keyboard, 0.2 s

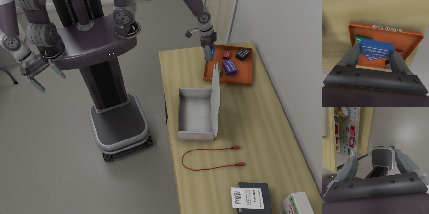R -501 858 726, 39 91 -15, -84 29 -45, 94. L 205 997 1016, 23 97 -8, 26 2 97, 74. Base. Camera 1115, -4 83 56, 100 5 0

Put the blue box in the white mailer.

L> a28 r5 s38 i1 q1 j1 x4
